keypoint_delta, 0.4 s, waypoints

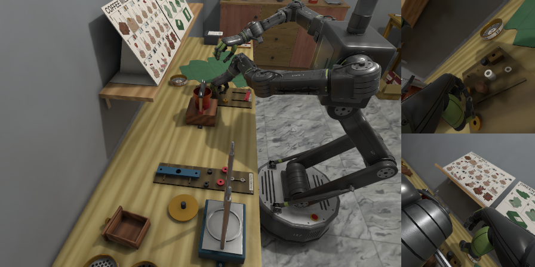R 107 539 1196, -47 87 -17, -82 -50 -29, 31, tips 15 24 124, 23 70 125, 6 70 125, -10 40 66, -21 39 60. L 93 717 1128, -3 99 -11, 100 3 0, 3, tips 18 -34 106, 19 -58 108, 6 -44 64, -10 -41 57, -22 -41 52. Base. Camera 760, 0 66 75, 100 0 0

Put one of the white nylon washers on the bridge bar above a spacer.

R500500499503502502496498500t500499500i500500500m500501500r500500500l500500500 L509382400496500501505500501t500498499i501504498m500500500r500500500l500500500 B500500500
